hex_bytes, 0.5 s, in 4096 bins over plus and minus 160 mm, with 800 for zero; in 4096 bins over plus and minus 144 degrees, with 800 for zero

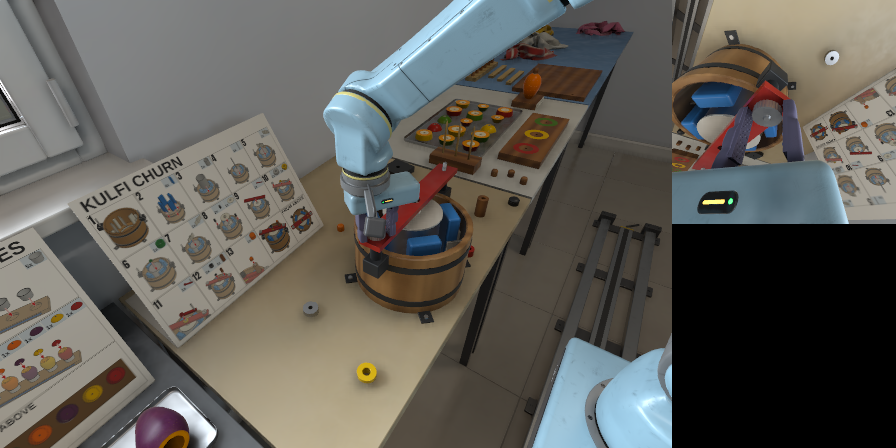R 25 366 437, 0 100 0, -96 0 -28, 36. Base. Camera 564, -4 62 78, 100 6 0

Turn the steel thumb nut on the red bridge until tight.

8BD7907FC8018024C07F1800800800
